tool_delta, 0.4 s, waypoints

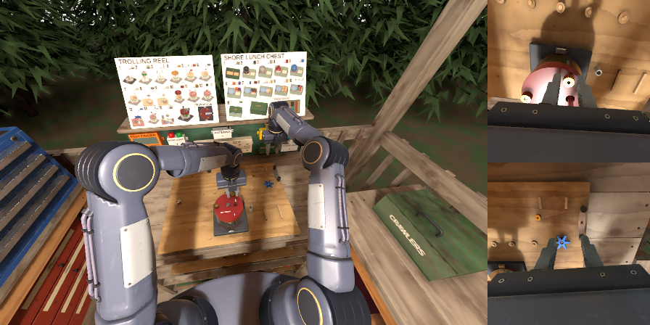R 144 538 626, 1 100 0, 98 0 22, 38. L -48 583 402, 0 100 0, 98 0 18, 25. Base. Camera 723, 0 70 71, 100 0 0

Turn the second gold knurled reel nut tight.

R500500500 L500500501500500393500 B500500500
